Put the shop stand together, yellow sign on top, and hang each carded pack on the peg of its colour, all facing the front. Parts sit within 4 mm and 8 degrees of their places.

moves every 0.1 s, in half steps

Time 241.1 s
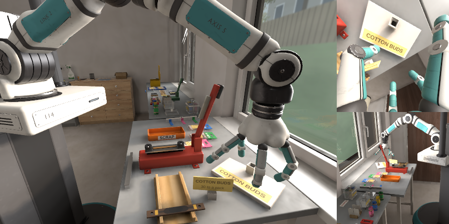C519 R552569337503600506522505402090t500441647i612464629m529539647r469543647l387463629e467457355

R394486511503450500500t500508500m493490500r507490500
R393496515500450500500t500509500m493491500r507490500
R393500518500450503500t500510500m493491500r507490500
R395500519500452503500t500511500m493491500r507491500
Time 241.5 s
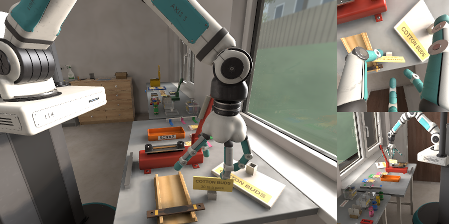C519 R530568340501600507556505417064t500453647i612464629m520528647r477531647l387463629e455442356

R395496519500452503500t500511500m493491500r507491500
R393494518501452501500t500511500m497495500r507491500
R393494515501452501500t500511500m497496500r503496500
R393496515501452501500t500511500r503495500
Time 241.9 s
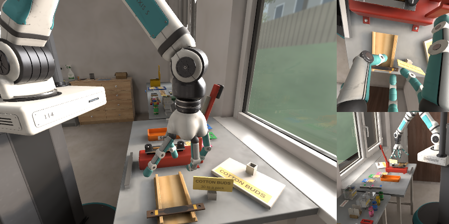C519 R507567344498600507582505442042t500467647i612464629m515521647r484523647l387463629e444431359

R394504516500452500500t500504499m499498499r501498499
R397512516499450499500t500508496i498500502m495493496r506491496l502501502
R399522518497450497500t500502500i500500499m500499500r501499500l500500499
R400530519496450499500t500503501m501501501l500500499
